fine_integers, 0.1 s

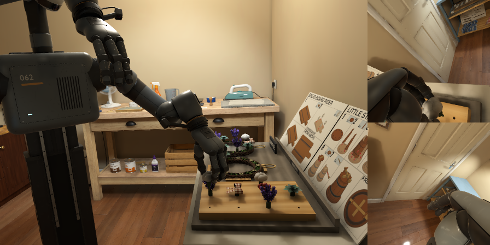R 502 65 429, 0 0 -100, 100 0 0, 96, tips 17 -13 122, 29 106 123, 6 107 125, -18 107 121. L 519 307 135, -1 2 -100, -100 -5 1, 31, tips 17 -24 123, 26 -72 124, 6 -71 125, -13 -41 60. Base. Camera 1076 -143 449, -81 54 -21, 57 82 -7
50188,6451,42876,-22208,-22211,9,9600,1684,-1269,12194,2906,10596,12349,560,10699,12461,-1797,10679,12108,51871,30730,13516,-22697,21610,260,3062,1707,-2413,12285,2577,-7156,12450,560,-7093,12467,-1334,-4124,6007,0,0,0

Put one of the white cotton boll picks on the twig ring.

50124,6493,42901,-22211,-22211,3,9600,1682,-1267,12195,2905,10594,12350,560,10697,12462,-1797,10676,12109,49423,33138,16297,-22709,21639,288,2519,1707,-2713,12285,2580,-6883,12439,560,-6948,12397,-1338,-4135,6129,-1,0,-2
